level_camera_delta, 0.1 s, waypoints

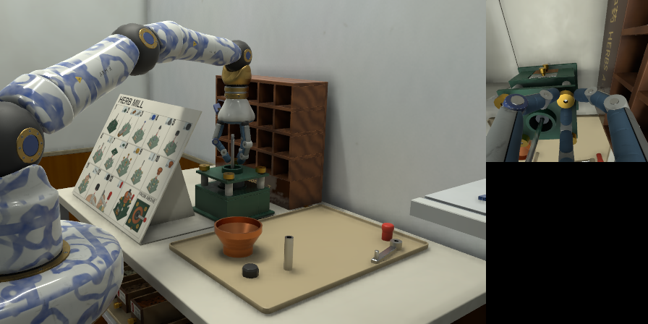R -13 274 1192, 1 100 -3, 100 0 8, 25, tips 0 -21 146, 17 10 146, -19 9 146. Base. Camera 1219, 0 23 97, 100 -1 0

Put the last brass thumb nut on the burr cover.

R500498499499420503499t500501500i500500500m501500500 B500499500
